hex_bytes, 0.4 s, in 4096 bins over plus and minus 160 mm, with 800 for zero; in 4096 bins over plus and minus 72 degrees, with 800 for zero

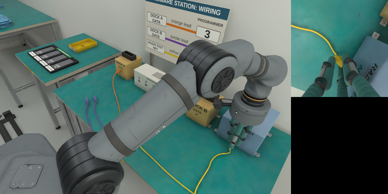R 314 557 420, 1 100 -1, -41 1 91, 18. Base. Camera 611, 0 64 77, 100 0 0

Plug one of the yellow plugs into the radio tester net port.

94C77F7D2800800800FFF800800800
